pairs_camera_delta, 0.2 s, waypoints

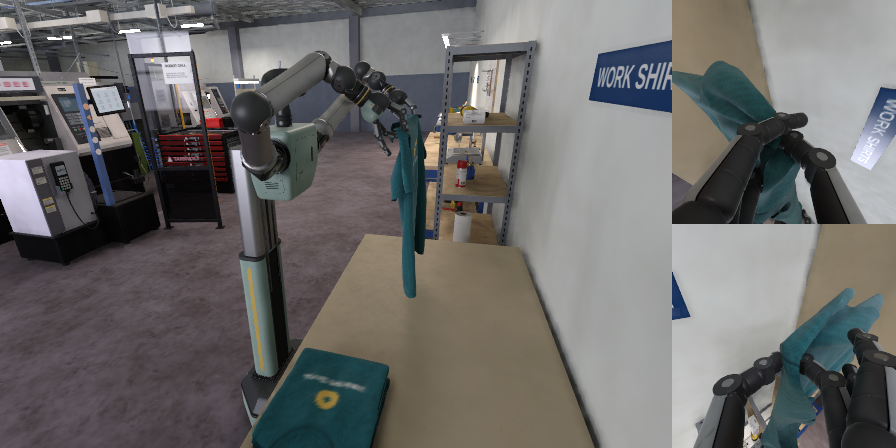R 204 -286 1092, 79 56 26, -62 74 26, 0, tips 0 -8 143, 23 78 145, 0 5 144, -23 78 145. L 316 -419 1426, 63 75 -20, 49 -59 -64, 0, tips 0 -9 139, 23 15 139, 0 -19 153, -23 13 140. Base. Camera 822, -3 -93 -36

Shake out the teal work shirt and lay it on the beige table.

R: position x=-7 y=-3 z=+1 rotation rx=-0.1 ry=+0.1 rz=-0.2 thumb thumb_x=+0 thumb_y=+25 thumb_z=-16 index index_x=+0 index_y=+0 index_z=+0 middle middle_x=+0 middle_y=-37 middle_z=-29 ring ring_x=+0 ring_y=+0 ring_z=+0 | L: position x=-7 y=-4 z=+1 rotation rx=-0.6 ry=+0.3 rz=-0.7 thumb thumb_x=+0 thumb_y=-16 thumb_z=-13 index index_x=+0 index_y=+0 index_z=-1 middle middle_x=+0 middle_y=+37 middle_z=-16 ring ring_x=+0 ring_y=+2 ring_z=-2 | base forward=-77 left=+0 turn_left=+0.1
